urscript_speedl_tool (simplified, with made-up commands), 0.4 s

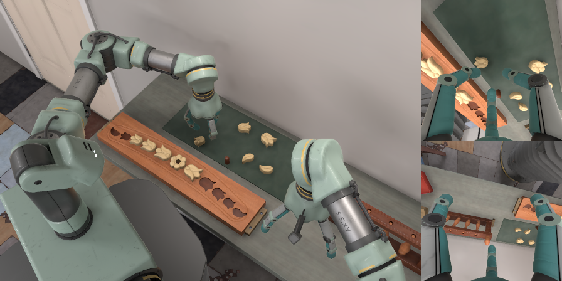R 136 882 410, 0 100 0, -58 0 82, 142, tips 0 -82 147, 71 41 147, -71 41 147. L -84 1054 808, -1 100 0, 62 1 78, 45, tips 0 31 146, 27 -15 146, -26 -15 146. Base. Camera 1134, -6 81 58, 100 7 0

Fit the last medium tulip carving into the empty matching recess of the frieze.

right: speedl(in_tool([0.000, -0.001, 0.000, 0.00, 0.00, 0.00]), a=5)
right: rq_move(0)
right: set_thumb([0.000, 0.000, 0.000])
right: set_index([0.000, 0.000, 0.000])
right: set_middle([0.000, 0.000, 0.000])
left: speedl(in_tool([-0.178, 0.120, 0.011, -0.01, 0.00, -0.66]), a=5)
left: rq_move(174)
left: set_thumb([0.000, 0.000, 0.000])
left: set_index([0.000, 0.000, 0.000])
left: set_middle([0.000, 0.000, 0.000])
set_base([0.000, 0.000, 0.000])
